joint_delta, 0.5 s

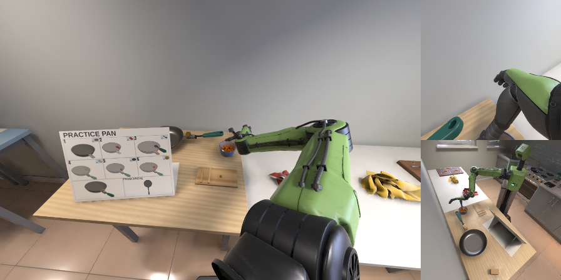R joints -34 88 100 -61 172, 465 -633 91, 75 -23 -62, -14 -97 19, 96, tips 15 -25 116, 21 118 116, 4 120 117, -12 120 114. Torso joints 681. Base. Head -46 40. Camera 110 -61 587, 54 -55 -64, -71 -70 0

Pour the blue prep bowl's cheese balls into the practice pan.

R556400696222475500t500500500i500501501m500500499r500500500 B500500500 E499500
